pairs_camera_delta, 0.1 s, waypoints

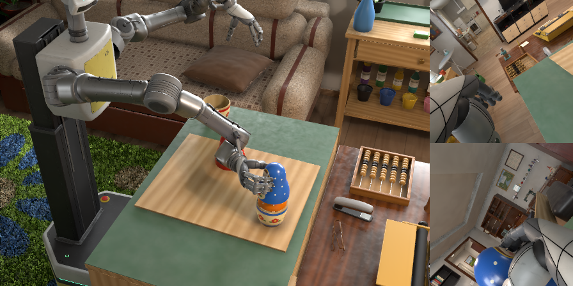R 180 100 1662, 90 11 -43, -42 48 -77, 65, tips 11 6 134, 25 87 136, 7 88 136, -11 92 131. L 111 -408 2141, 0 79 61, -96 -17 23, 104, tips 9 10 133, 25 -112 135, 6 -113 135, -11 -113 131. Base. Camera 1297, -1 -79 -61

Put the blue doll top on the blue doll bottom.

R: position x=+0 y=+11 z=+8 rotation rx=-1.9 ry=-0.5 rz=+0.7 grip=-14 thumb thumb_x=+3 thumb_y=+40 thumb_z=-6 index index_x=-1 index_y=-20 index_z=-3 middle middle_x=+0 middle_y=-13 middle_z=-2 ring ring_x=+0 ring_y=-5 ring_z=-1 | L: position x=+0 y=+0 z=+0 rotation rx=+0.0 ry=+0.0 rz=-0.1
